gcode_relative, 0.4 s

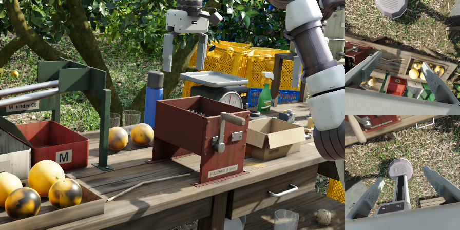R 418 -155 1205, 0 0 -100, 0 -100 0, 104. L 487 307 1264, 0 0 -100, 0 100 0, 104. Camera -446 1192 1461, 71 -66 -25, -66 -75 8

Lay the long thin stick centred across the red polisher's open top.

T1 G91 G1 X0.4 Y0.4 Z-0.5
T2 G91 G1 X10.7 Y-2.5 Z-19.5 A-0.1 B-0.4 C3.5 S62.6
